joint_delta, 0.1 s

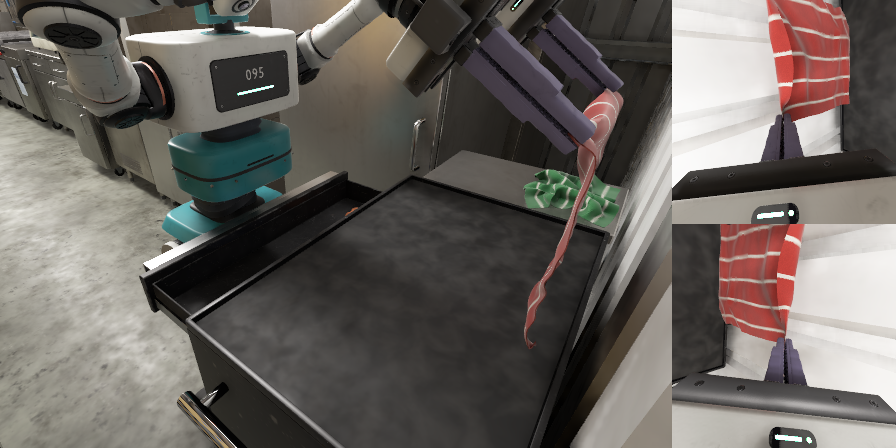R joints 124 25 -111 67 -94 53 -44, 748 -170 1282, 82 7 -58, 58 0 82, 3. L joints 125 7 -116 57 -90 53 -37, 748 55 1283, 82 -7 -57, -57 0 -82, 3. Torso joints 402. Base. Camera 780 -538 1382, -52 67 -53, 79 61 0

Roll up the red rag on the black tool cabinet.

R500500500500500500500503 L500500500500500500500502
